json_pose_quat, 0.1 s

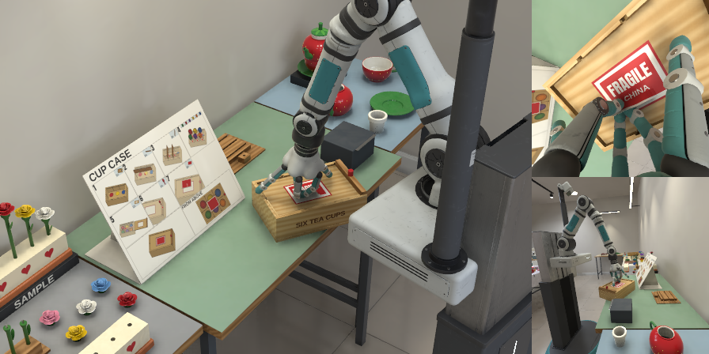R 493 9 89, 17 -4 -98, -91 38 -18, 0, tips 0 -5 145, 100 -33 140, 6 6 147, -5 6 146, -100 -32 140. Base. Camera -714 1315 1435, 58 -57 -59, -70 -71 -1
{"arm": {"position": [0.493, 0.009, 0.089], "rotation": [0.060, -0.551, 0.829, -0.066], "gripper": 0.000, "thumb": [0.000, -0.005, 0.145], "index": [0.100, -0.033, 0.140], "middle": [0.006, 0.006, 0.147], "ring": [-0.005, 0.006, 0.146], "little": [-0.100, -0.032, 0.140]}, "base": [0.000, 0.000, 0.000]}

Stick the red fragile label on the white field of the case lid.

{"arm": {"position": [0.493, 0.009, 0.090], "rotation": [0.059, -0.551, 0.830, -0.066], "gripper": 0.007, "thumb": [0.001, 0.010, 0.135], "index": [0.101, -0.033, 0.140], "middle": [-0.005, -0.006, 0.137], "ring": [0.011, -0.011, 0.130], "little": [-0.101, -0.032, 0.140]}}
